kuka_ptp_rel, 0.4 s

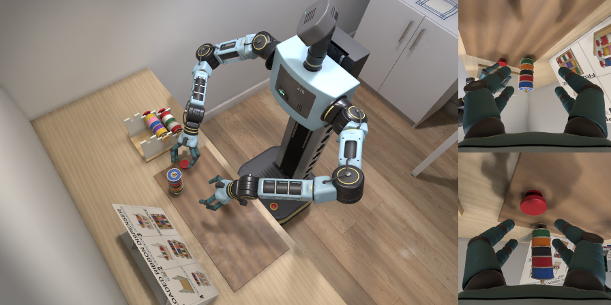R joints 47 49 -66 104 46 -49 -66, 563 -136 76, 55 34 -76, -53 85 0, 60, tips 19 -38 131, 19 38 131, -19 38 131, -19 -38 131. L joints 104 44 -117 94 -68 34 70, 579 98 181, 33 -54 -78, 85 53 0, 72, tips 19 44 131, 19 -44 131, -19 -44 131, -19 44 131. Torso joints 693. Base. Camera 860 524 1333, -33 -40 -86, -81 59 4

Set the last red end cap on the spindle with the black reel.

R: PTP_REL {A1 -0.35, A2 -0.05, A3 -0.16, A4 -0.54, A5 -0.17, A6 0.66, A7 -0.24}
R: GRIP(60.2)
L: PTP_REL {A1 -0.13, A2 -0.18, A3 0.02, A4 -0.18, A5 0.01, A6 -0.07, A7 -0.02}
L: GRIP(71.4)
